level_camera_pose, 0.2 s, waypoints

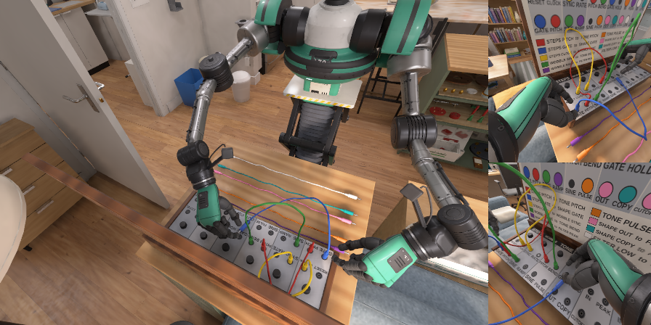R -64 534 261, 53 84 -12, -20 -1 -98, 8, tips 14 30 124, 16 63 125, 6 44 74, -10 40 64, -22 39 59. L 177 528 188, -49 76 42, 65 0 76, 6, tips 15 -31 124, 15 -62 125, 7 -43 70, -10 -40 65, -22 -40 57. Base. Camera 635, -6 73 68, 100 8 0
R484633315553584488480499402008t500500500i500500500m500500500r500500500l500500500 L544632297451576542565500576006t500500500i500500500m500500500r500500500l500500500 B500500500

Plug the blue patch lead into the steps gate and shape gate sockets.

R484633316544589490491493401009i500501500r500500501 L547628300450576542565500576007m499500502r500500502l500500502
